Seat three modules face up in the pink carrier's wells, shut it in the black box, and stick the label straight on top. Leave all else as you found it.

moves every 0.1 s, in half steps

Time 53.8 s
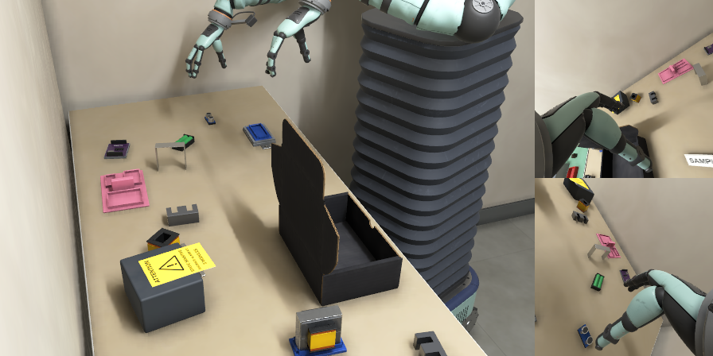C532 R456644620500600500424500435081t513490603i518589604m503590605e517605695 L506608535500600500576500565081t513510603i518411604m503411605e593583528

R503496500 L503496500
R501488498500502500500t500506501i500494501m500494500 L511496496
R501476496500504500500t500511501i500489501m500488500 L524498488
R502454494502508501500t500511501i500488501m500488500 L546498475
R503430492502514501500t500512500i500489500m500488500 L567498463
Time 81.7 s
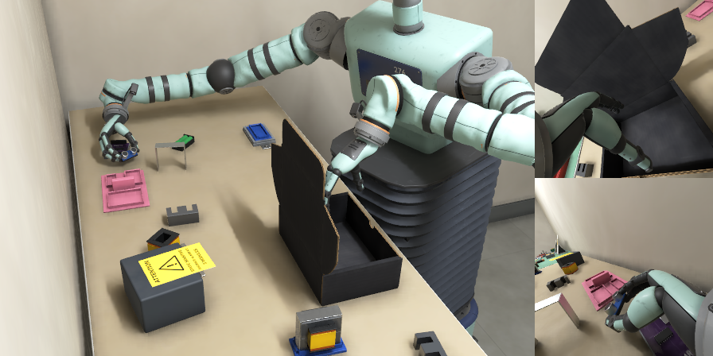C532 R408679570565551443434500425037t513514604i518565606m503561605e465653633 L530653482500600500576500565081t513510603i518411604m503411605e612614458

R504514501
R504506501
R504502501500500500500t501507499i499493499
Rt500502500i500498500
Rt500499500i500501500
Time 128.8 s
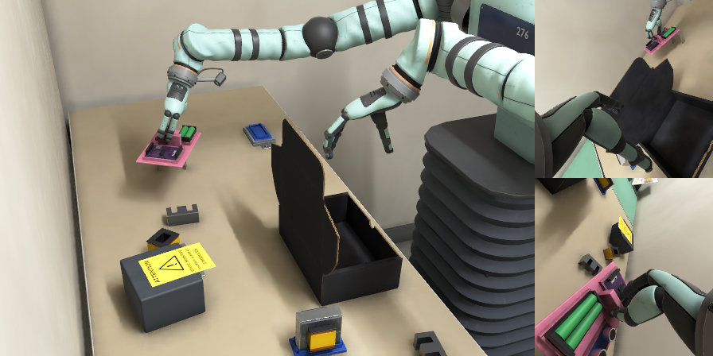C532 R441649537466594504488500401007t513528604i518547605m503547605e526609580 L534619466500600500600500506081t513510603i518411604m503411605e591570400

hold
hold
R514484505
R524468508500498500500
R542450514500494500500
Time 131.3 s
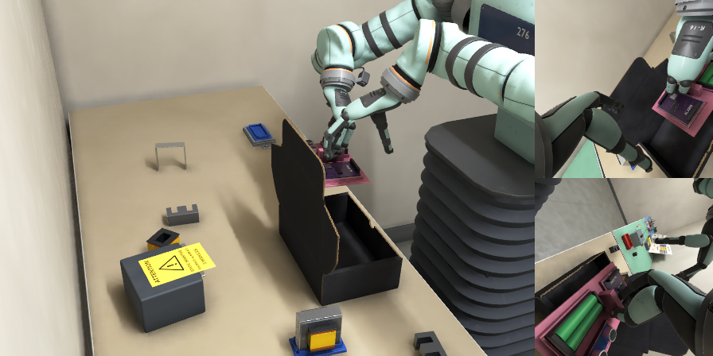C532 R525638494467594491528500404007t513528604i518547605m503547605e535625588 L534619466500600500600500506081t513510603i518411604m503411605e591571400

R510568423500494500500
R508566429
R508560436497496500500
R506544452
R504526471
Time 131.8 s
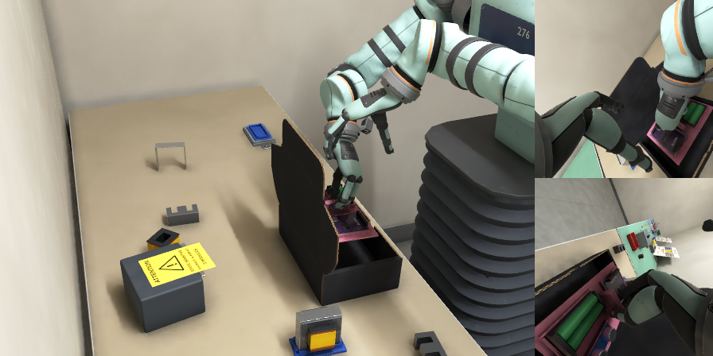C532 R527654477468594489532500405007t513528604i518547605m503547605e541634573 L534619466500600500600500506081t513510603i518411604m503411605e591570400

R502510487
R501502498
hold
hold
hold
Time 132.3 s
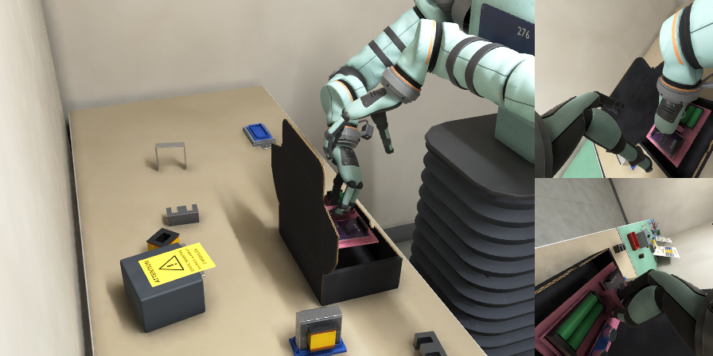C532 R527656476467594489531500405007t513528604i518547605m503547605e542635571 L534619466500600500600500506081t513510603i518411604m503411605e591570400

hold
hold
R500496503
hold
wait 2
R501504498502498501500
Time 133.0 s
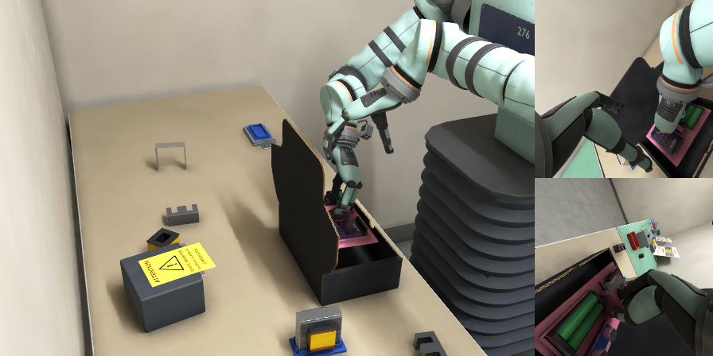C532 R527656476467594489532500405007t513528604i518547605m503547605e542635571 L534619466500600500600500506081t513510603i518411604m503411605e591570400

R500516497
R500532497500498500500
R501546496500498500500e522524497
R501556498500498500500
R502558501
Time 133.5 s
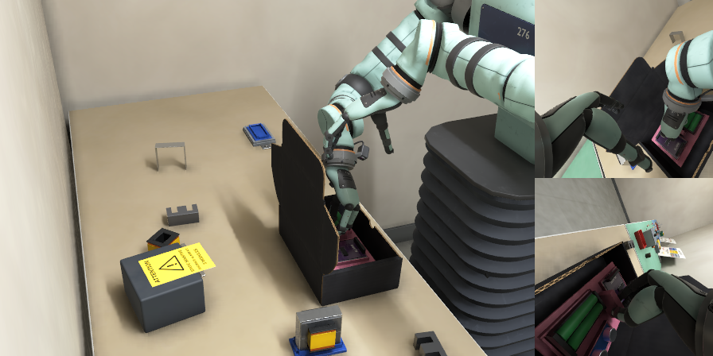C532 R526669475468594489534500406007t513528604i518547605m503547605e546639571 L534619466500600500600500506081t513510603i518411604m503411605e591571400

R502548504
R503536502
R503522502
R502510501t502517494
R502504501
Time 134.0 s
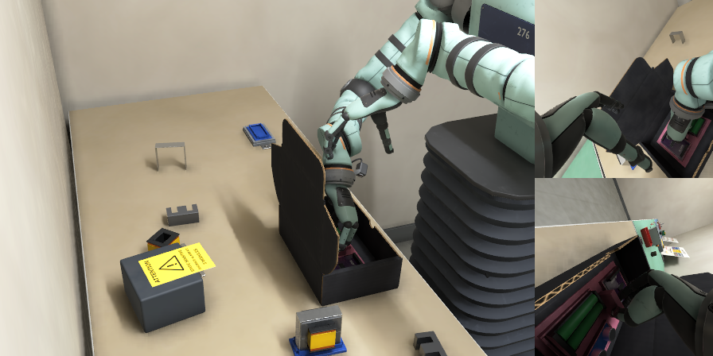C532 R526677475468594489534500406007t513528604i518547605m503547605e549642571 L534619466500600500600500506081t513510603i518411604m503411605e591571400

R502500501
R502498501
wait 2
L496488502504498501500t500495501i500505501m500506500
Rt501514496i499491497m501495498 L489476502509494502500t500489501i500511501m500511500
R502496501t500505499i499497499m500498499 L477466500513490502500i500512501m500512500
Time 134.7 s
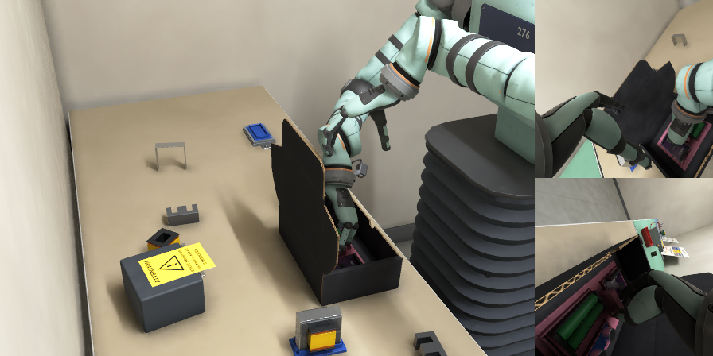C532 R526677475468594489534500406007t513528604i518547605m503547605e549642571 L533617466500600504600500508078t513506604i518416605m503415605e592570400

Rt500499500i500501500m500501500 L467460498520486503500t500487500i500512500m500512500
Rt500499500i500501500 L456462492524482505500t500489500i500510500m500512500
R502496501t500498500i500502500m500502500 L449468485525480506500i500505500m500503500
Rt500498500i500502500m500503500 L448478476525480506500t500498500i500501500m500501500
R502494501t500495500i500507500m500507500 L450488473522482507500t500497500i500501500m500501500
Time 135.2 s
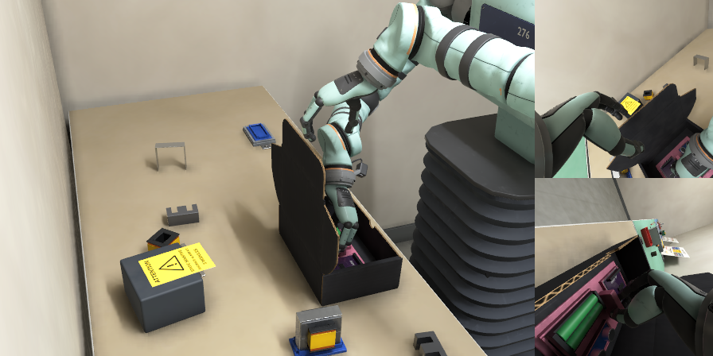C532 R526677475468594489534500406012t513525604i518549606m503550606e549642571 L520609463494597525597500525051t513492605i518429606m504428605e592571399

R502484501t500494500i500507500m500508500 L461496476516486505500t501486498i500509499m500506499
R502468501t500497500i500506500 L475498484509492504500t500498500i500501500m500502500
R500444503500502500500 L488498493503496502500t500495500i500503500m500503500
R500424503498504499500t500505500i500496500m500496500 L497498500502498501500t499506500i500497500m500500501
R498410503498510493500t500506500i500494500m500494500 Lt500504500i500499500
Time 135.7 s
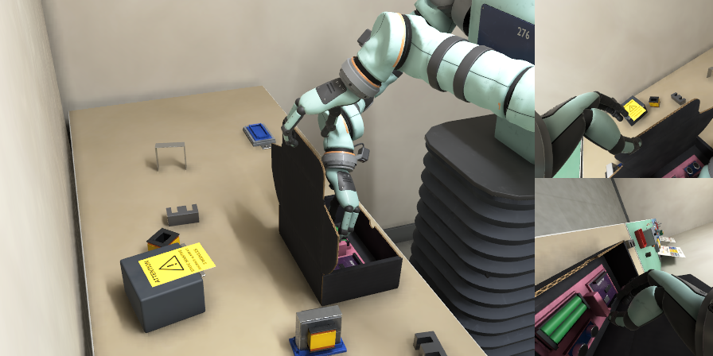C532 R526666475468594489532500405022t513521604i518556606m503557606e545638571 L513609459490594533595500532041t513486604i518433605m504431605e593573399

R494402505496518489500e472472491
R490404507494524485500t500505500i500494499m500494499e476472492
R488410509492528484500t500504500i500494500m500494500e476470495 Lt500501500
R488418513493532482500t500504500m500494500e477472498
R487426518493532482500t500504500i500495500m500495500 L503498502
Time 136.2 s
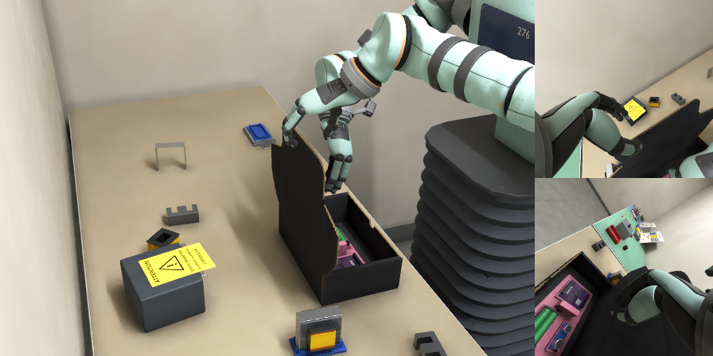C532 R524641477478597490509491401006t513529604i518547606m503547606e538631570 L513609459489594533595500532046t513490604i518431605m504431606e593573399

R487434518493530482500t500504500i500495500m500494500
R486440519493530482500t500504500
R487448520492530484500t500504500
R487454520492530484500t500505500
R487458520492532481500t500502499i499497499m500499499
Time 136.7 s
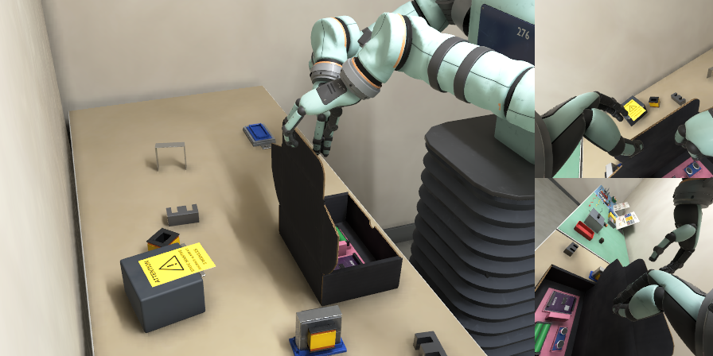C532 R520626482491599487478485404000t513534605i518543606m503541606e533624572 L513609459489594533595500532046t513490604i518431605m504431606e593573399

R488462519492532481500t500507497i499494497m500498498
R487466518493530482500t500506498i499495498e494490505
R488470516493530482500t500504499i500497499m500499500
R490472513492530481500
R490474510492530484500t501503499
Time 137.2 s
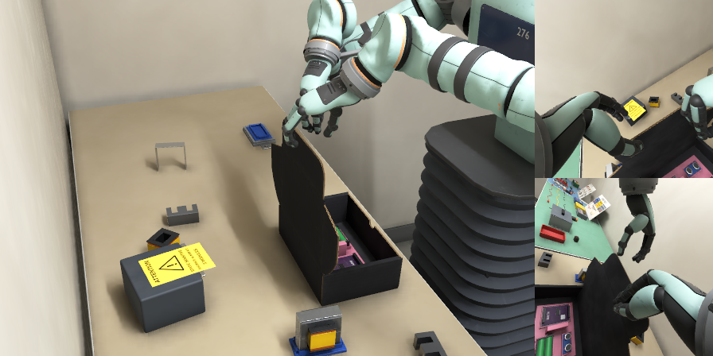C532 R517618486504598480448485416000t512535604i518542606m503541605e531621575 L513609459489594533595500532046t513490604i518431605m504431606e593573399

R488478509493530482500
R489480504492530481500
R490482500492530481500
R490482497493530482500
R489484494493530482500i499497499e498494486
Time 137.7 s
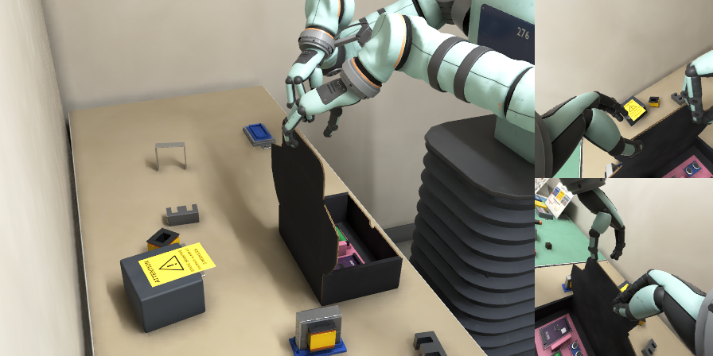C532 R513613486514595471425491435000t512535604i518542606m503541605e529617575 L513609459489594533595500532046t513490604i518431605m504431606e593573399

R487486490493530482500
R486486489493530482500
R484488485492530481500
R482492484492528484500
R484492485494526485500
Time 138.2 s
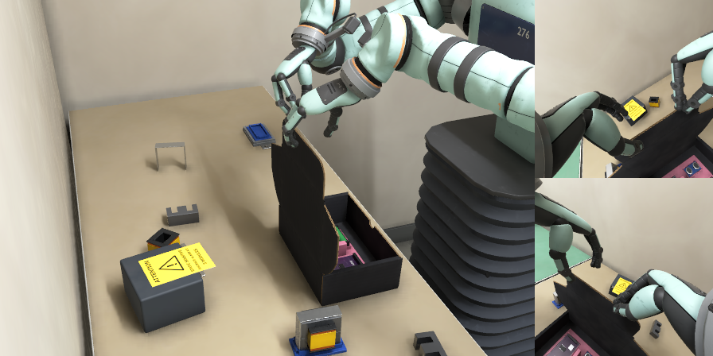C532 R509610482520589459409502459000t512534604i518542605m503541605e528614570 L513609459489594533595500532046t513490604i518431605m504431606e593573399

R488494489496518489500
R492496491498512493500
R497496498498506496500
hold
hold
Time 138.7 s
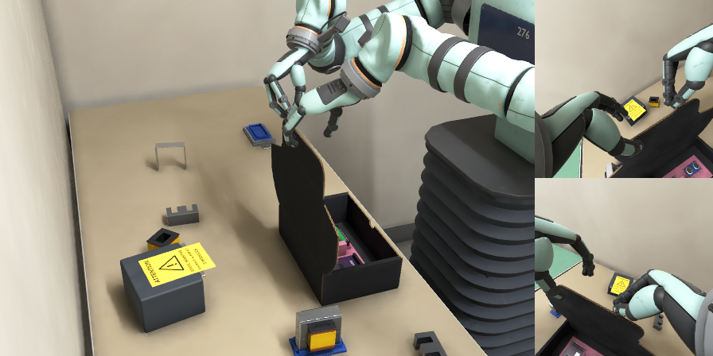C532 R507610479522587455405508468000t512534604i518542605m503541605e528613568 L513609459489594533595500532046t513490604i518431605m504431606e593573399

hold
hold
hold
L502496504
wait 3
R502500501
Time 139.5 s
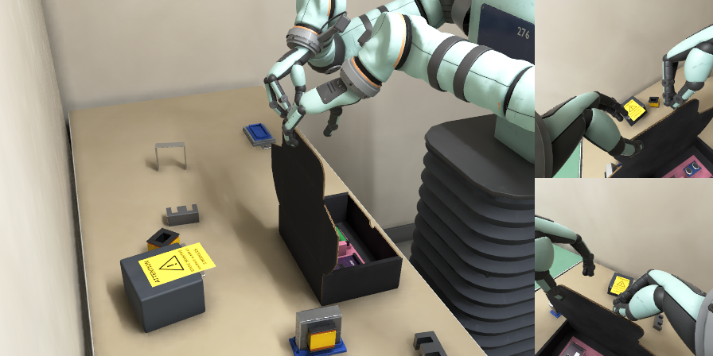C532 R506610480522587455405507468000t512534604i518542605m503541605e528613568 L513609459489594533595500532046t513490604i518431605m504431606e593573399

R503504500 L502498501
R503510500499500502500
R502512501t500503499 L502498501
R503510502
R503508502 L502498501
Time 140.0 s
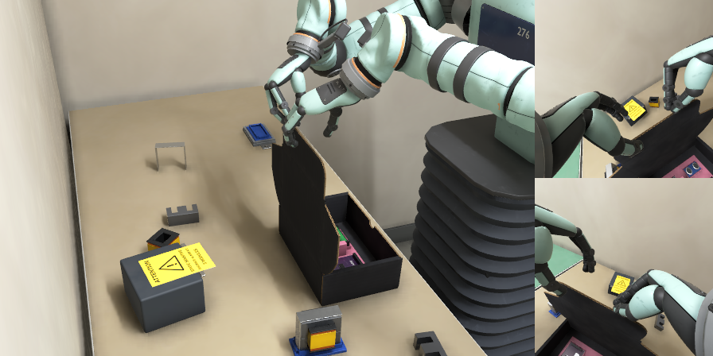C532 R507613479521586454405506468000t512534604i518542605m503539604e529615568 L513609459489594533595500532046t513490604i518431605m504431606e593573399

R508510503i500498499
R514512505m500502501 L502500501
R520508507i500496498m500499500
R523506510t501507498i500494498m501496499
R524508511t501509497i499494498e508516503 L502498501
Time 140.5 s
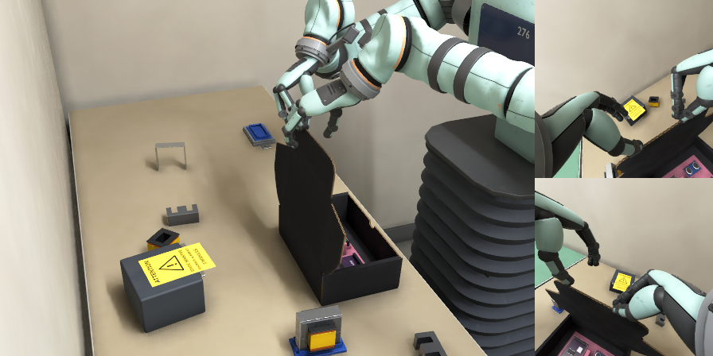C532 R511615481521586454405506468000t513533604i518540605m504539605e530617570 L513609459489594533595500532046t513490604i518431605m504431606e593574399

R524510508t501511496i499493497
R520510507t501512496i498492497m500496498
R516512505t501513495 L500500500
R516516505t500514495i498491496m500495497 L502502501
R518520506t501515494i498490495 L504506501
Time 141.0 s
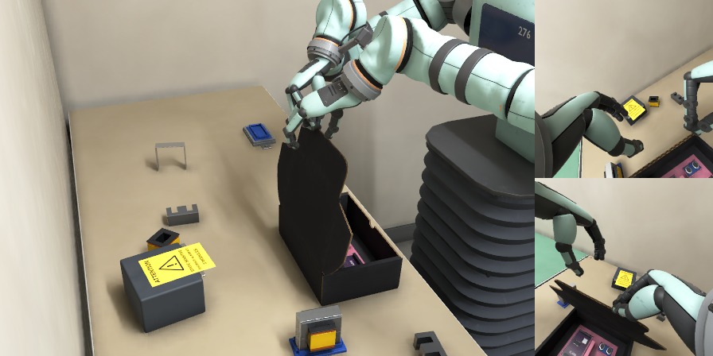C532 R516616483521586454405506468000t514533604i518539605m504539605e531620571 L514610459489594532595500532046t513490604i518431605m504431606e593574399

R518528506t501516493 L506514502
R516536505t501518493i497490495 L508524503
R513544502m500495497 L506534502
R507550500t501521492 L502542501
R504542501 L503542502
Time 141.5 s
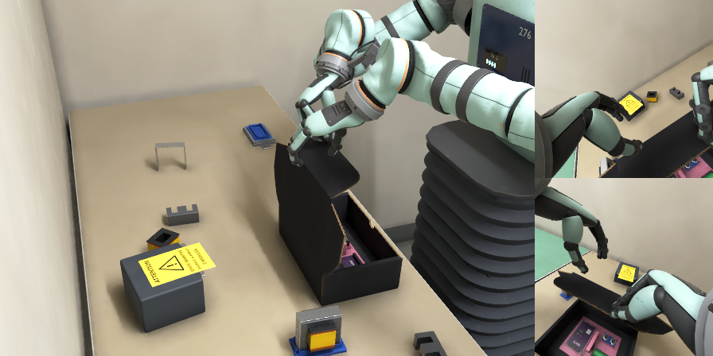C532 R520624483521586455406507468000t511528606i518532601m503536602e534625574 L515619459489594533595500532046t513490604i518431605m504431606e593579398

R505536504500502500500 L511540506
R506532505m501498500 L518536509
R505528504 L517532508
R500522503t503510497i499504502m500504502 L511526506
R497516500t503511497m500503501 L505518504
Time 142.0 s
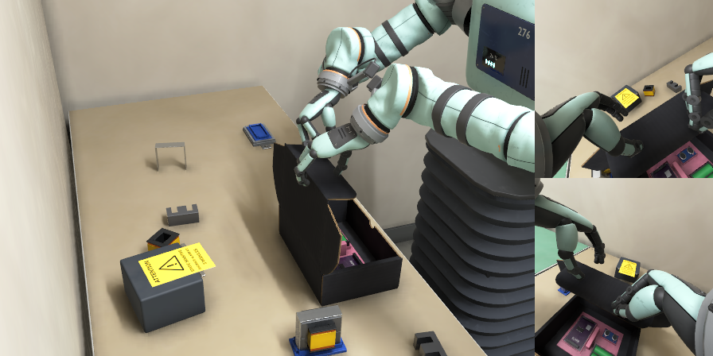C532 R521632484521586454405507469000t511532605i518536603m504537603e538630576 L518629461489594533595500532046t513490604i518431605m504431606e594584397

Ri499502501
Rt502512496i499498499 L502500501
Rt502513495i499496498m500501500
hold
Rt503518492i499492496m500498499
Rt503512495i500495498m500500501
Rt502503499i500501500m500502502 L500500500
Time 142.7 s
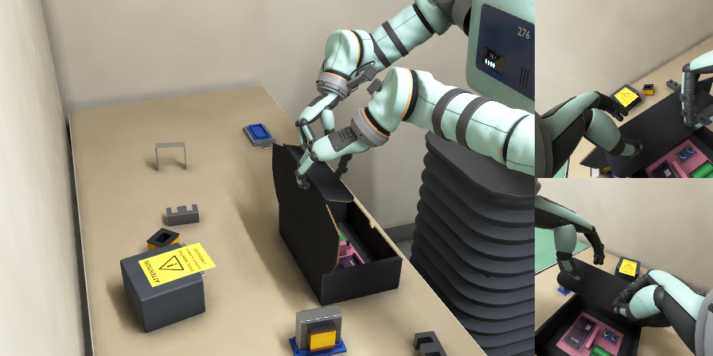C532 R520632484521586454405507469000t511535604i518538604m504538603e538631576 L518629461489594533595500532046t513490604i518431605m504431606e594585397

Rt501502499 L500504500t500498500i500501500m500502499
Ri500501500m499503502 L498510499t500496500i500502500
L498514499t500499500i500501500m500501500
R500494500 L498516499t500497500i500502500m500501500
R502486501 L499516502t500499500
